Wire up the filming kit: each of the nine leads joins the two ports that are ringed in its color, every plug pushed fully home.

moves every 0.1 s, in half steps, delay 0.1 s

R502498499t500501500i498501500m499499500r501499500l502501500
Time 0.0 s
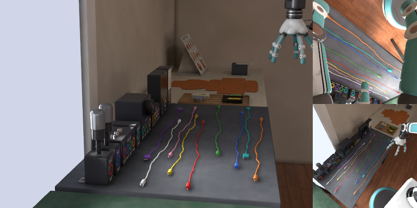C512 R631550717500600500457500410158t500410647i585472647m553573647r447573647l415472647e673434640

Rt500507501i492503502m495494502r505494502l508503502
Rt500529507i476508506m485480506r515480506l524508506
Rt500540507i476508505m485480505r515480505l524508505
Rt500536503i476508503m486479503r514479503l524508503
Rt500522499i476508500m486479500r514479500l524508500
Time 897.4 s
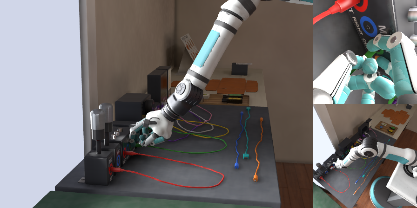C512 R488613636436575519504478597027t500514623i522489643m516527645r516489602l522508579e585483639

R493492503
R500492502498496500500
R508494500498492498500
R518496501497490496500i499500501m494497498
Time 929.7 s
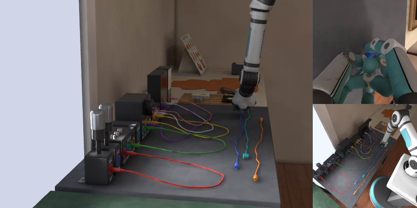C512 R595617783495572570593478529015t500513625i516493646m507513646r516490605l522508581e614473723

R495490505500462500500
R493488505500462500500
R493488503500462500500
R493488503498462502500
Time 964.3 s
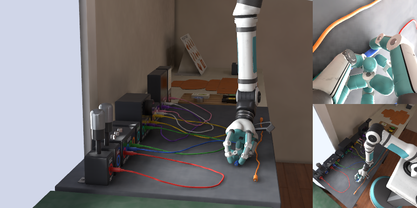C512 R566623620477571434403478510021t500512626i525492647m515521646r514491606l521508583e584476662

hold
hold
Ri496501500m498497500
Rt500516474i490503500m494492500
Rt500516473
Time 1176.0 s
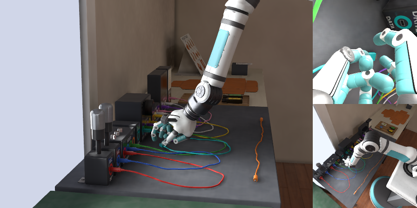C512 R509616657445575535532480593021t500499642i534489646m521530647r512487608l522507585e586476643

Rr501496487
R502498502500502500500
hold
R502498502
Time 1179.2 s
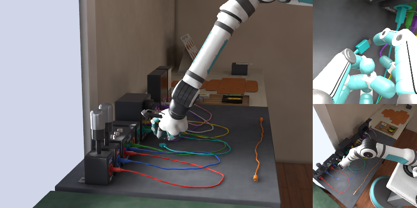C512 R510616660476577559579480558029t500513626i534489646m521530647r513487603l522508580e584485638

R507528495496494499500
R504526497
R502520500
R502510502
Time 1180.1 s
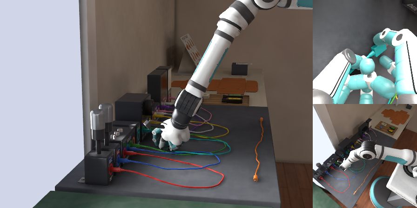C512 R511623658474578557577481561029t500513626i534489646m521530647r513487602l522508580e584490638

Ri489504500m493490500
Ri493502499m495492498
Ri492502499m492488496
Ri489504498
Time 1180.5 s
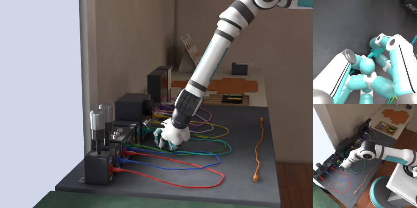C512 R511623659474578557577481561023t500513625i525492648m516522648r513487602l522508580e584490638

Rt500514477i487505496
R504504499i485507494
Ri485508492
Rt500514476
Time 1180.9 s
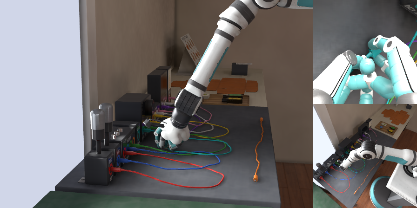C512 R511622659474578557577481561022t500514625i522492648m513521648r513487602l522508579e584489638

Rt500514475i488508492
Ri490508493
Ri492508493
Rt500514477i494508494
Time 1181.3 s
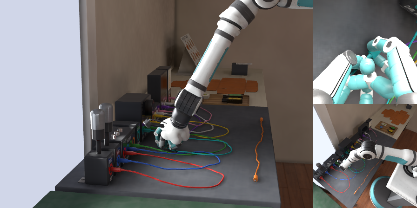C512 R511622658474578557577481561022t500514624i520493646m513522649r513487602l522508579e584489637

R506504501i496509495
R506502501i498510497
R504498501i499511498
R504492501
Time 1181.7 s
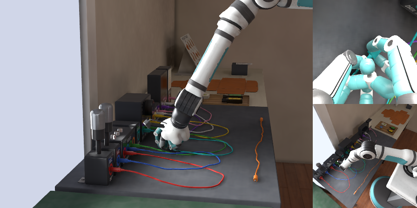C512 R511622658474578557576481561023t500514625i520492645m513522649r513487602l522508579e584489637

R505488503
R502484502t500514475i500499501
R500482502t500514477i500498502
Ri499497502
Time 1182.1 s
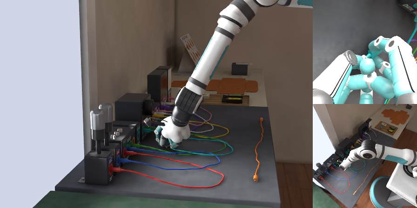C512 R511620658474578557577481561021t500514624i522494646m508521647r513487602l522508579e584487638

R502494502i497502501
R504498501i494506499
Rt500514476i493511496
hold
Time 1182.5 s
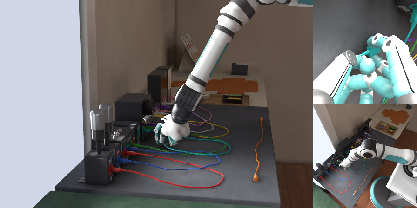C512 R511619658474578557577481561018t500514625i523488649m508516646r513487602l522508579e584486638

R502498502500496500500
R502498502500490500500t500514478i500503498
R503498504502484502500i501504497
R503498504502478502500i502506497
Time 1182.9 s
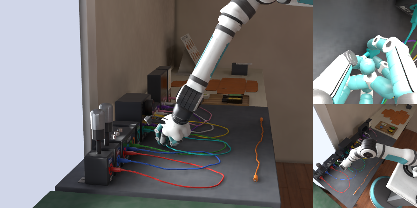C512 R511619658472578555573481565018t500514625i522491648m507518646r513487602l522508579e584485638

R503498506502472502500t500514477i499508496
R503496507502466502500t500514476i496510496
R503498507502464502500t500514475i491510496
R501498508502464502500
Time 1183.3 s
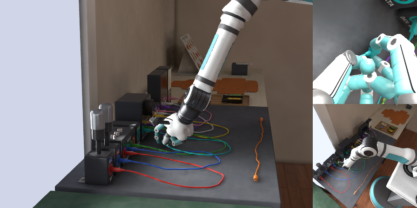C512 R511619659459577549557480579018t500514625i526493646m507518646r513487602l522508579e585481640

R501498508502462502500
R501498508502462502500
R502498510502464502500
R502498510502464502500
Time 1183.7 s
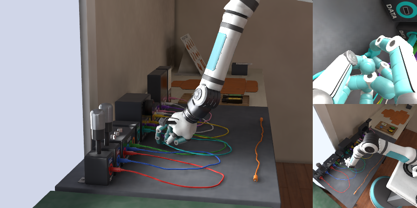C512 R510619660446575538534478592019t500515625i524494646m505519646r513487602l522508579e585478645

R502498510503462504500
R500498508501462504500
R500498508500462502500
R498498509500464502500
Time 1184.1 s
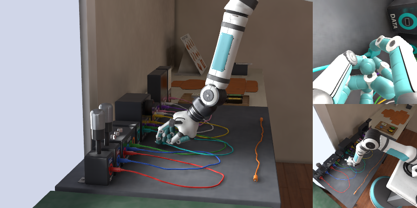C512 R510619661437574525511477597019t500514624i524494646m505519646r513487601l522508579e584477650

R500500508500468502500
R501504506500474502500
R501510504500484502500
R500514502
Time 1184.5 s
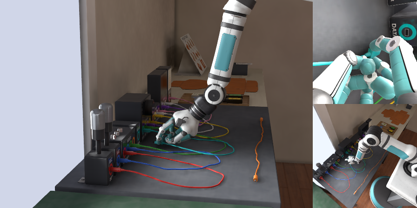C512 R510620663432573509487477596019t500514625i524495646m505519646r513487601l522508579e584477658

R500508502
R502502502
R502500502500498500500t500513478i497498501
Ri495497500
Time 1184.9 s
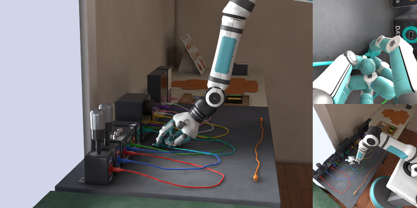C512 R509622663432573508486476596019t500515624i524494646m505519646r513487601l522508579e583479658

Ri492497500
Rt500513477i490502498
Rt500514476i491507496
Rt500514475i500502498m504505500
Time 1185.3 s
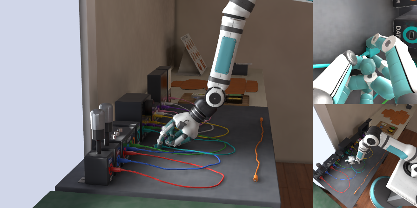C512 R509622663432573508485476596018t500514625i520488649m507516646r513487601l522508579e583479658

Ri510498499m506508499
Rt500513478i510498499m507507499
Ri511496500m507507499
Ri509498501m510510501
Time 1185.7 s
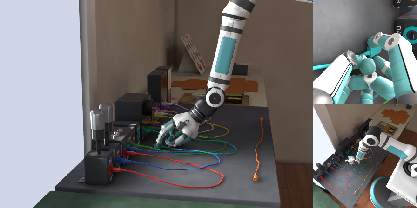C512 R509622663432573508485476596023t500515624i526487647m512522645r513487601l522508579e583479658

Rt500513477i506501501m507507502
Rt500513476i503502500m505503502
Ri501502499m502500501
Rt500514475
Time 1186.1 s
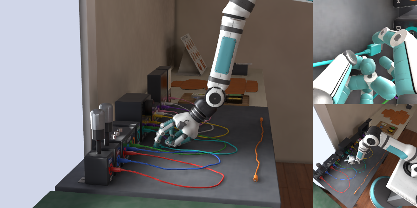C512 R509622663432573508485476596031t500514624i535488647m522530647r514487601l523508578e583479658

Ri500501500
hold
Ri500501500
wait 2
R502498500500504500500
R502498500500510498500
R503496495498516498500
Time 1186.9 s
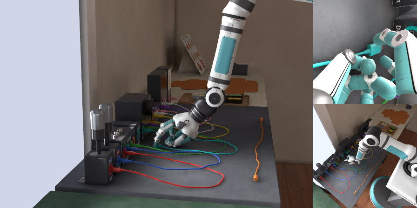C512 R509622662433573510488476596031t500514624i534489647m522530647r514487601l523508578e583479657

R503496493497520496500
R504496491497526494500
R502496491497530494500
R502496491497528496500
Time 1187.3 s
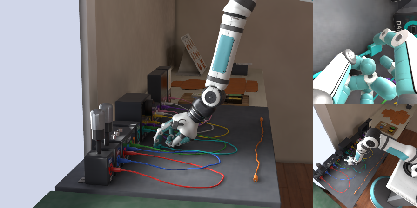C512 R510621661438576520506479598031t500514625i534489647m522530647r514487601l523508578e584478652

R503496493497526496500
R505502495497520496500
R504508497498512498500
R502508500
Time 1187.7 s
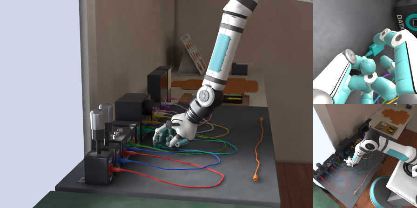C512 R510622660443578527519480596031t500514625i534489647m522530647r514487600l523508578e584478648

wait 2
R502498502
Ri495502500m496495500
Ri488504500m493490501
Ri488504500m493490500
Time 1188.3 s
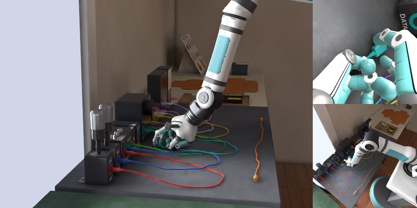C512 R510623660443578528520480596030t500514625i534489647m521529647r514487600l523508578e584480648

Rm494492499
Ri490503498m494491498
Ri487504496m492488496
Ri484506494m491486495
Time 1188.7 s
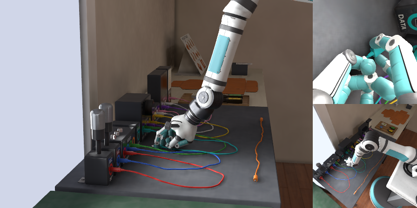C512 R510622660443577528520480596024t500515623i524491648m515522648r514487600l523508578e584479648

Rt500513478i483507493m491483493
Ri484509491m492482491
Ri486511491m495482491
Ri490512492m499483492
